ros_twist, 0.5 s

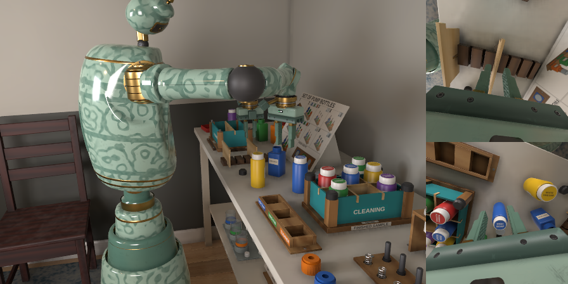R 498 -216 991, 0 0 -100, -50 86 0, 40. L 496 198 915, 0 0 -100, 100 1 0, 24. Base. Camera 79 -1315 1325, 16 95 -27, 98 -17 -4

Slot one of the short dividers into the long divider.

right_twist: {linear: {x: 0.000, y: 0.000, z: 0.000}, angular: {x: 0.00, y: 0.00, z: 0.00}}
right_gripper: {position: 0.040}
left_twist: {linear: {x: 0.000, y: 0.000, z: -0.088}, angular: {x: -0.02, y: 0.00, z: 0.00}}
left_gripper: {position: 0.024}
cmd_vel: {linear: {x: 0.000, y: 0.000}, angular: {z: 0.000}}
